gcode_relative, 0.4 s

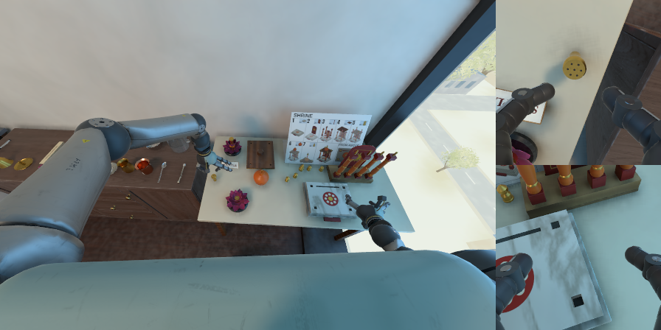R 403 -529 114, 77 -28 -57, -34 -94 1, 83, tips 0 -51 145, 23 102 129, 0 50 147, -23 102 129. L 596 176 106, -2 0 -100, -11 99 0, 42, tips 0 31 145, 23 -103 129, 0 -29 147, -23 -101 130. Base. Camera 126 -4 837, 56 -2 -83, -3 -100 0

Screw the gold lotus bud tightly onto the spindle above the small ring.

T1 G91 G1 X0.0 Y0.0 Z0.0 A0.0 B0.0 C0.0 S84.0
T2 G91 G1 X-0.6 Y0.4 Z-6.7 A-0.1 B-0.8 C-1.7 S41.7
